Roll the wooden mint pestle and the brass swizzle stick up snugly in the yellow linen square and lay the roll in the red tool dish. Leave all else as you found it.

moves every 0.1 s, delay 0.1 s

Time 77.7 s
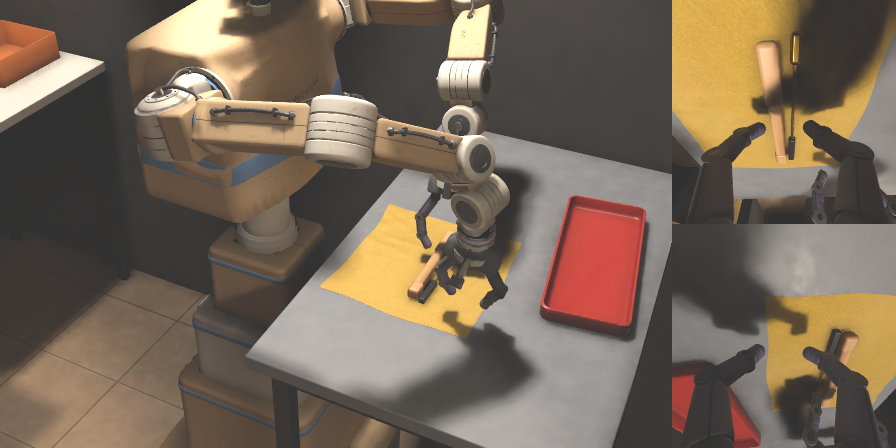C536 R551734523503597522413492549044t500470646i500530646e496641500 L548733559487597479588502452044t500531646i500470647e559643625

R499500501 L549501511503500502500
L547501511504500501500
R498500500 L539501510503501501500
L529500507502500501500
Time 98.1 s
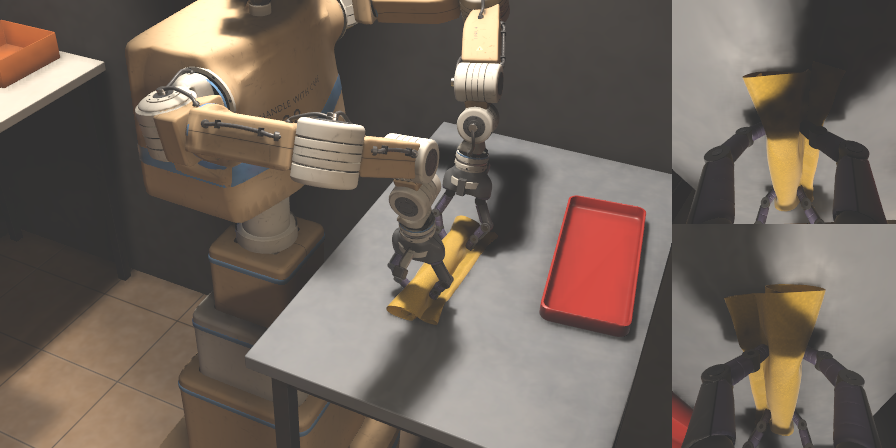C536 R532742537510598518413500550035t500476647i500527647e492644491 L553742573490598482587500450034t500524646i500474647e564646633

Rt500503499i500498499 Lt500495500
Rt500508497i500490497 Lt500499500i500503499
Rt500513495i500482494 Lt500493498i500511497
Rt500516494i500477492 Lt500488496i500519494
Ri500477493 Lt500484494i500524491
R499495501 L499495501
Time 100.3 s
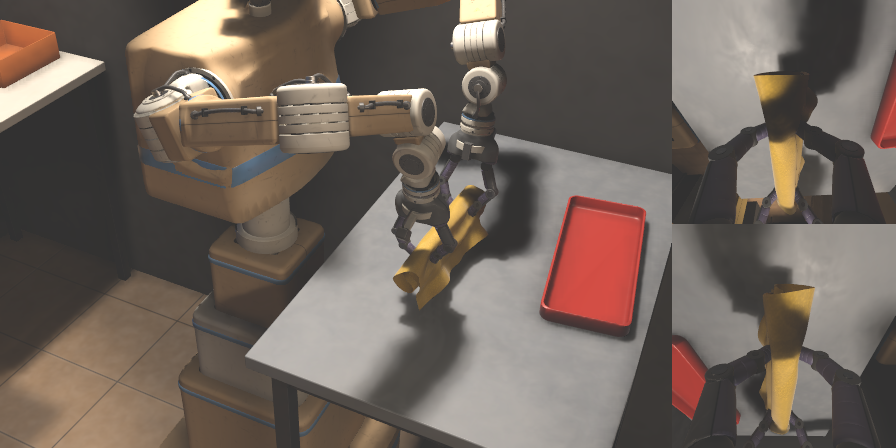C536 R533722537510598518413500550023t500482645i500521646e487631491 L554722572490598482587500450022t500519645i500480646e562634637

hold
L499499501
B501500500
B502501501
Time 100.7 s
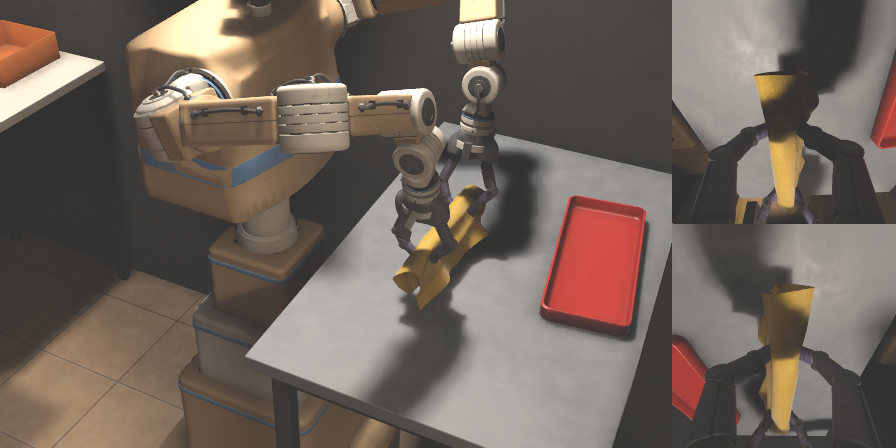C536 R533722537510598518413500550023t500482645i500521646e487631491 L554722572490598482587500450022t500519645i500480646e562634637

B503501502
B504501504
B505502505
B507502505
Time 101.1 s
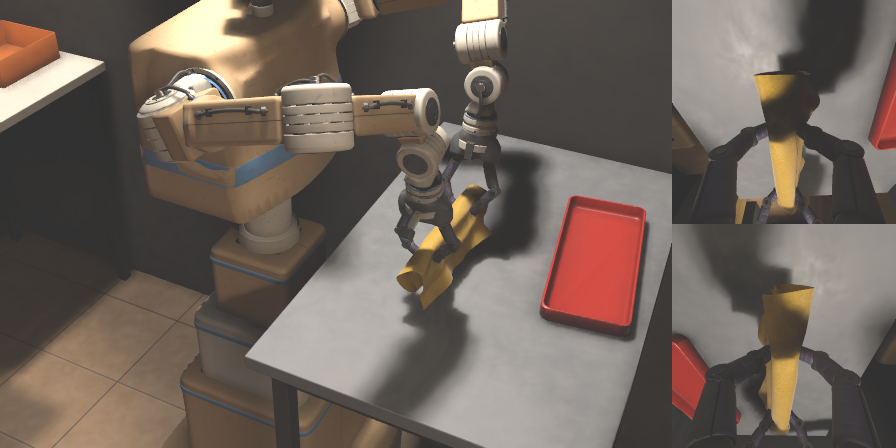C536 R535722537510598519413500549023t500482645i500521646e490631491 L556722573490598482587500451022t500519645i500480646e564634637

B508503506
B509503508
B509503508
B509503508
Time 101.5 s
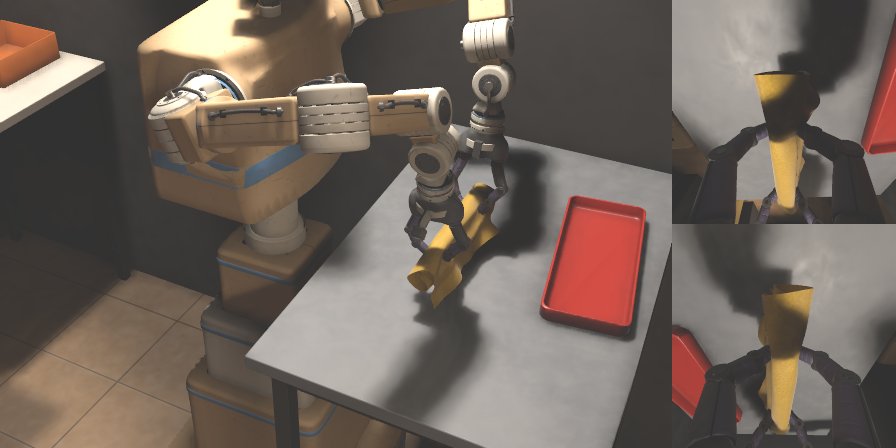C536 R540722538510598519412500547023t500482645i500521646e496631491 L560722575490598482588500453022t500519645i500480646e567634639

B509504508
B509503508
B509503507
B509503506
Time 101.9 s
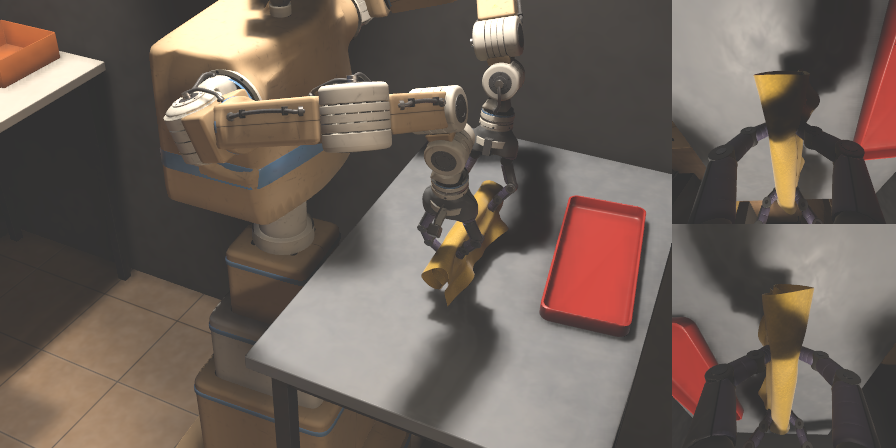C536 R546722540509598519411500545023t500482645i500521646e503631492 L565722577491598481589500455022t500519645i500480646e570634641

B508503506
B506502505
B504501504
B503501503
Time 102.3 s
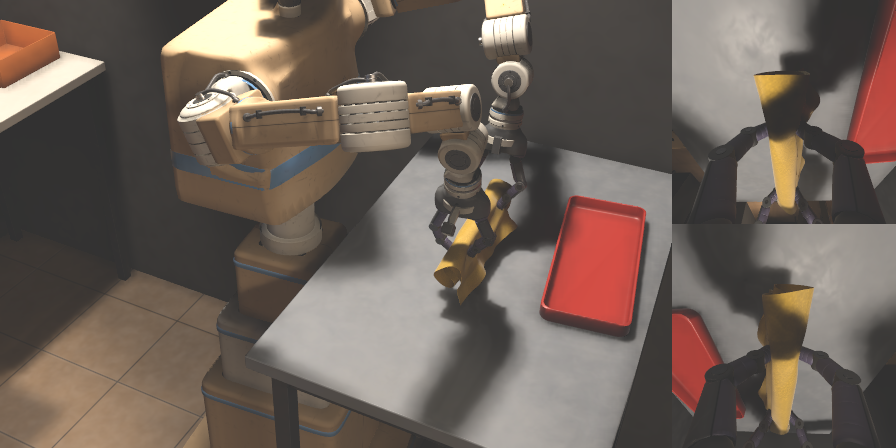C536 R550722541509598519410500544023t500482645i500521646e507631492 L568722578491598481590500456022t500519645i500480646e572634642

hold
B502500501
B504501503
B505502505
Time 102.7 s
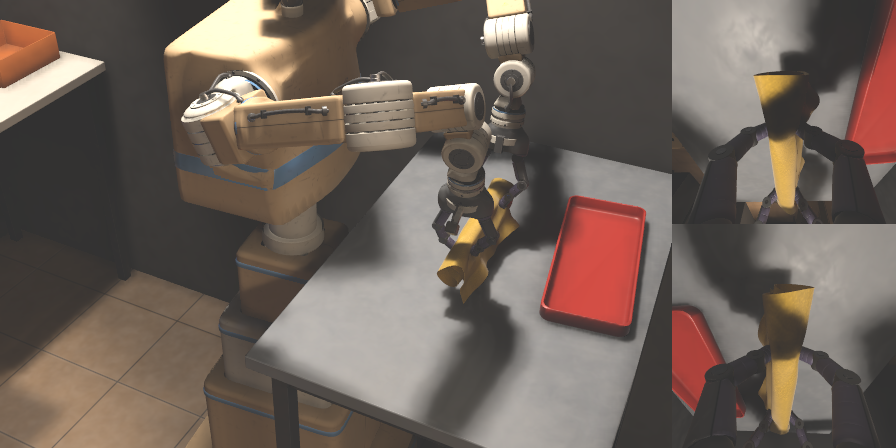C536 R551722541509598519410500543023t500482645i500521646e509631492 L570722578491598481590500457022t500519645i500480646e573634643

B505502505
B504501503
hold
hold
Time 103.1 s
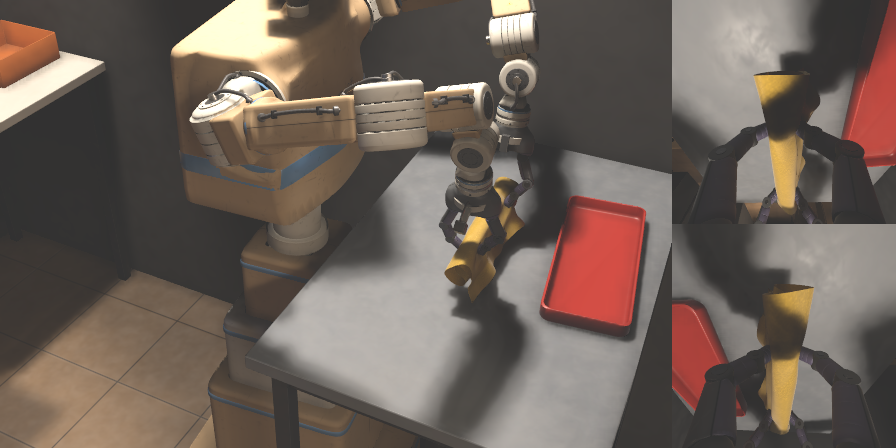C536 R554722542509598519409500542023t500482645i500521646e512631492 L572722579491598481591500458022t500519645i500480646e574634644

hold
hold
hold
hold
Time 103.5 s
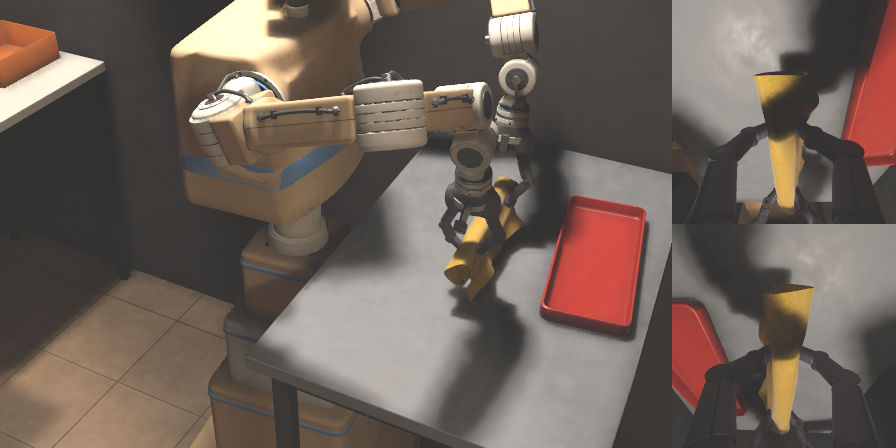C536 R554722542509598519409500542023t500482645i500521646e512631492 L572722579491598481591500458022t500519645i500480646e574634644

R517500500499499496500 L515499501498499496500
R535502500498498491500 L532501502497498492500
R548503501498497488500 L544502503496497490500
R553503500498496487500 L547503502495496488500
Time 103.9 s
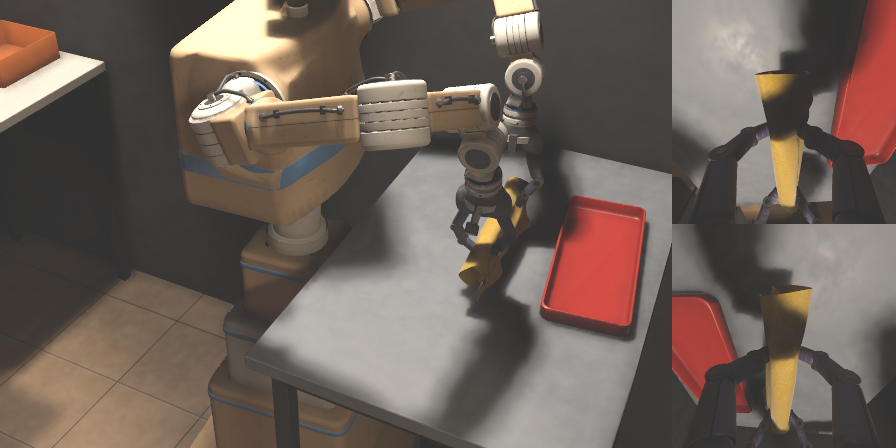C536 R567723541518597518409510540023t500482645i500521646e515633497 L584723579501597477591490460022t500519645i500480646e575635646

R554504499497496486500 L547504502495496487500
R551505498497496486500 L545506501495496488500
R540508496499497489500 L537509498496498491500
R530512494500498492500 L528512495498499494500
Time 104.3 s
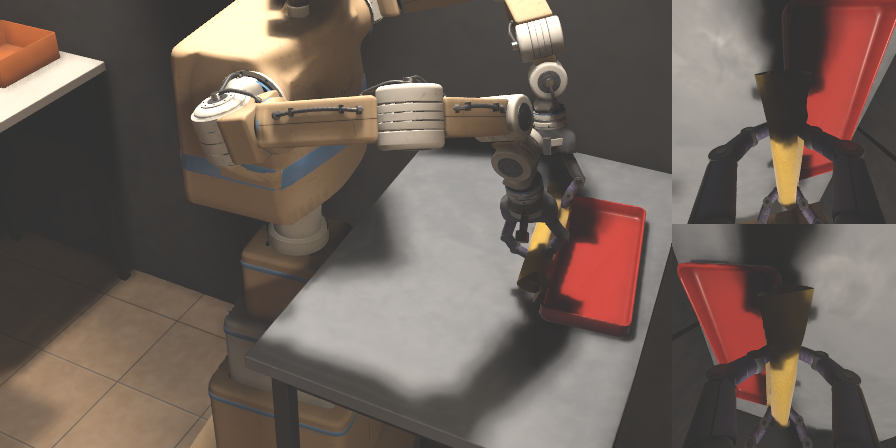C536 R589727540533593516410527534023t500482645i500521646e521640504 L604727579517594471590473466022t500519645i500480646e576639648

R525516492501499494500 L523515493498499495500
R522517491501500495500 L521517492498500496500
R520517492501500495500 L519517492499500496500
R517514493500499496500 L517514493499500497500
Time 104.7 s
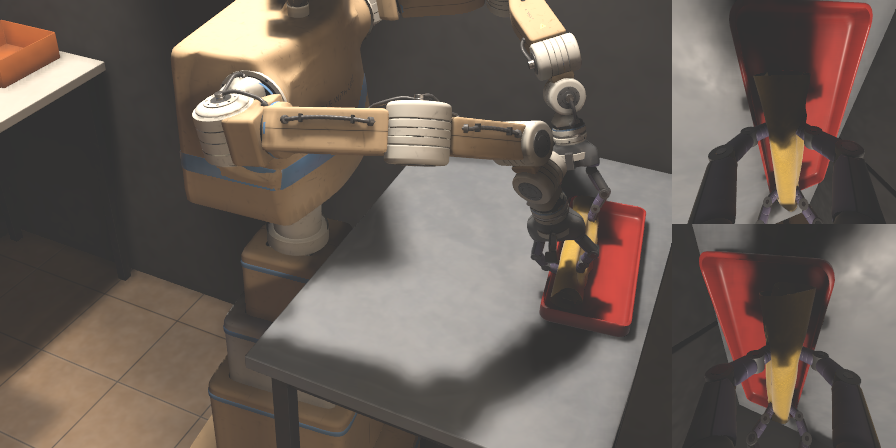C536 R599733537539591517411532533023t500482645i500521646e523648507 L614734576522593470589468467022t500519645i500480646e577646643

R514512494 L514511494
R511508496 L511509496
R506504498 L506504498
hold
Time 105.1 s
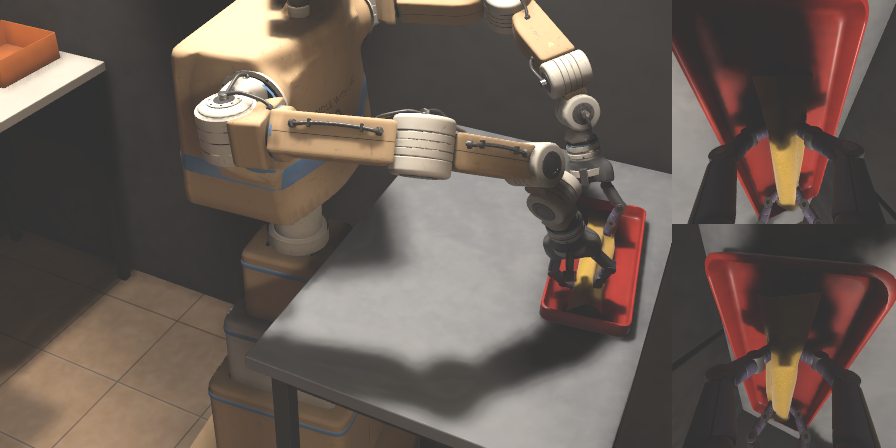C536 R605739535540590518411534532023t500482645i500521646e525654511 L620739574523592469588467467022t500519645i500480646e576651639

L498498500
hold
hold
hold
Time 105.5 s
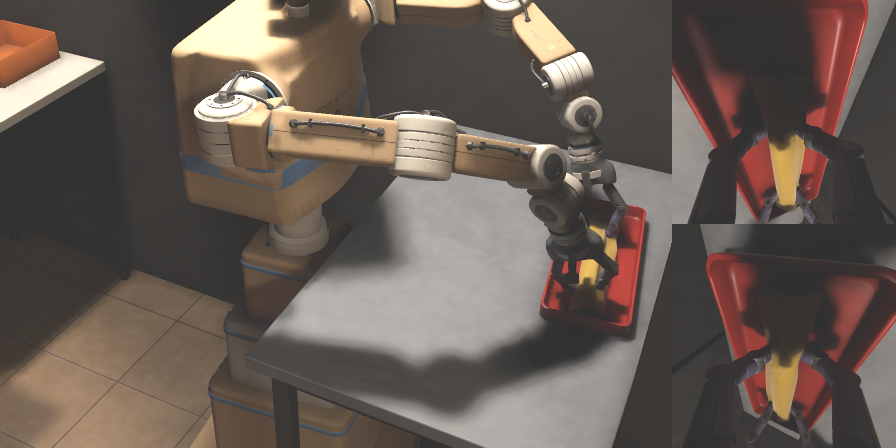C536 R606739535541590517412534532023t500482645i500521646e525654511 L620739574524592469588466467022t500519645i500480646e576651639

hold
R497499500 L497498500
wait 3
R498498500t500509497i500485495 Lt500491497i500515495
Rt500499500i500496499 L498498500t500501500i500504499
R498497500t500488501i500508501 L498497500t500511501i500491501
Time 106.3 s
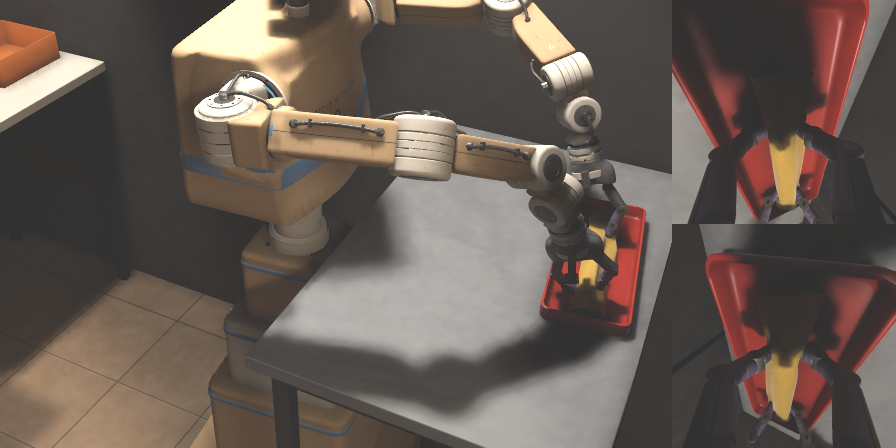C536 R606739534541590518412534532023t500482645i500521646e525654511 L620739574524592469588466467022t500519645i500480646e576651639

R497496500t500484501i500513501 L498496500t500515501i500486501
R496493500t500485501i500514501 L497493501t500514501i500484501
R496489500t500492500i500508500 L496489501t500507500i500491500
R493479501t500498500i500503500 L493479502e499485503
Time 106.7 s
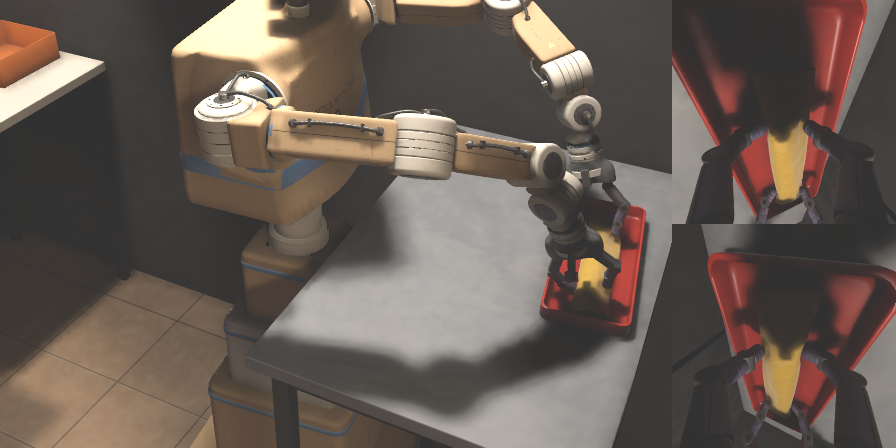C536 R605737535541589518412534532050t500466646i500532647e525652510 L619737574524592469588466467050t500534646i500468647e576649640

R488470503 L489470504e498477506
R479466506 L480466506e498474512
R469468508 L470468508e498476517
R460469510 L461469510
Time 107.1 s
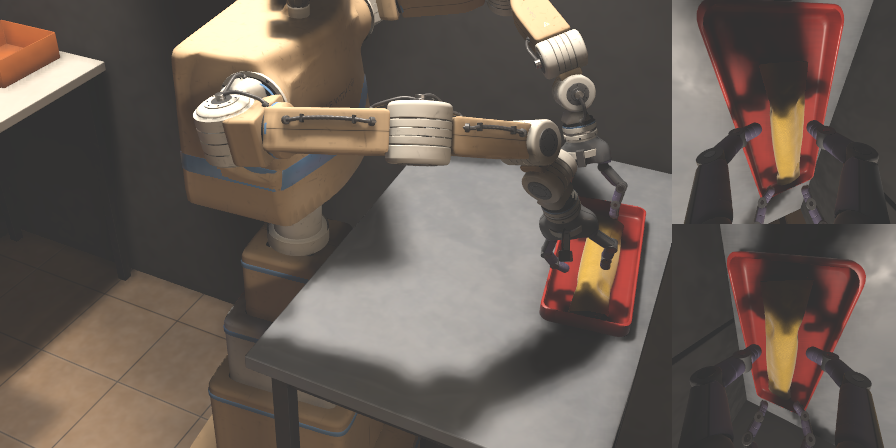C536 R599725537541589517412535532052t500465646i500534646e520640503 L613725575524592468588466467052t500535646i500466646e576638646

R455469511 L455469512
R459474510 L459474511
R467480508 L468480509
R482489504e494489497 L482489505
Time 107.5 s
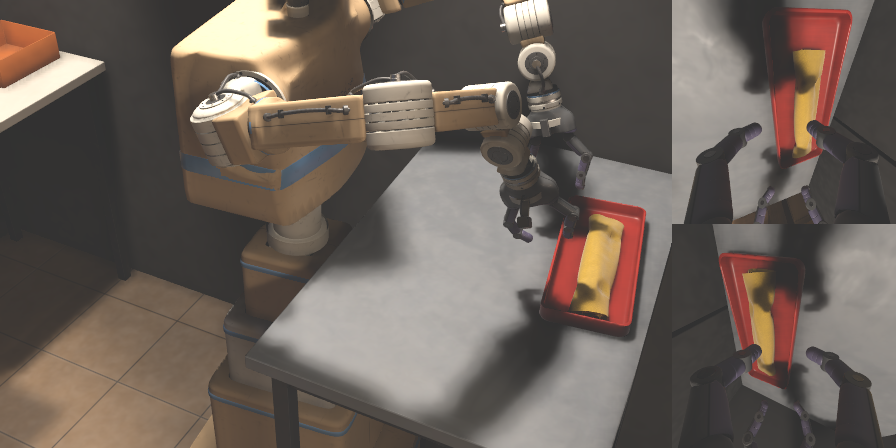C536 R580712542542589517412535532052t500466646i500534646e513630495 L595712581524592468588465467052t500535646i500466646e574629654

L493495502
R499499501
hold
hold
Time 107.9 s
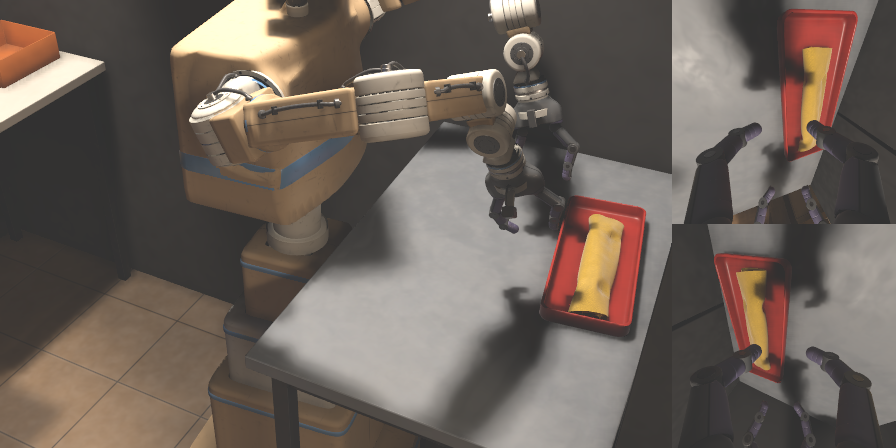C536 R579712542541589518412534532052t500466646i500534646e513629495 L593711581524592469588466467052t500535646i500466646e573628654

hold
hold
L499499500
hold
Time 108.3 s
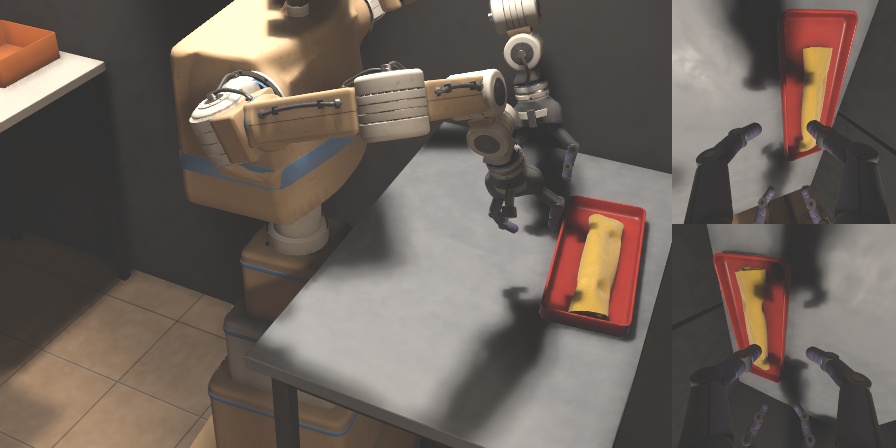C536 R579711542541590518412534532052t500466646i500534646e513629495 L593711581524592469588466467052t500535646i500466646e573628654

hold
hold
hold
hold
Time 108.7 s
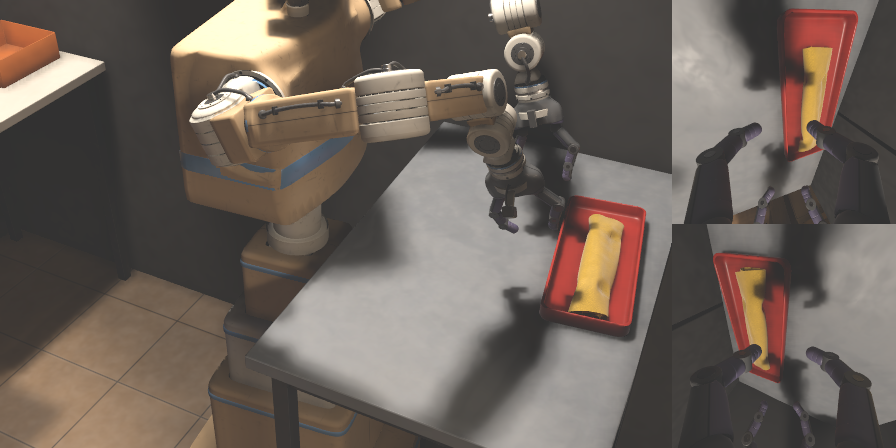C536 R579712542541590518412534532052t500466646i500534646e513629495 L593711581524592469588466467052t500535646i500466646e573628654

done
